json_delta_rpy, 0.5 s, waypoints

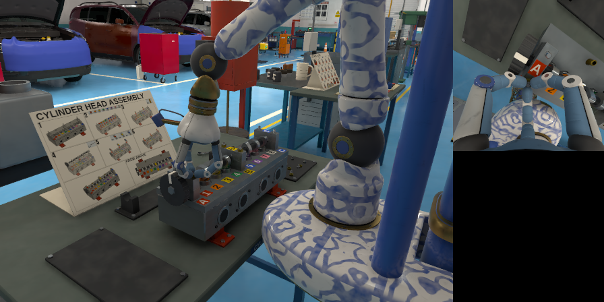R 352 195 180, 10 10 -99, 1 -99 -10, 8, tips 0 -12 132, 10 7 132, -11 4 131. Base. Camera -86 712 507, 52 -77 -37, -82 -57 2

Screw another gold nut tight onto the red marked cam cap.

{"arm": {"position": {"x": 0.7, "y": 0.7, "z": 1.8}, "rotation": {"roll": 2.3, "pitch": 4.1, "yaw": -31.0}, "grip": 0.06, "thumb": {"thumb_x": 0.0, "thumb_y": -1.0, "thumb_z": 0.1}, "index": {"index_x": 0.9, "index_y": 1.0, "index_z": -0.3}, "middle": {"middle_x": -1.0, "middle_y": 0.3, "middle_z": 0.1}}}
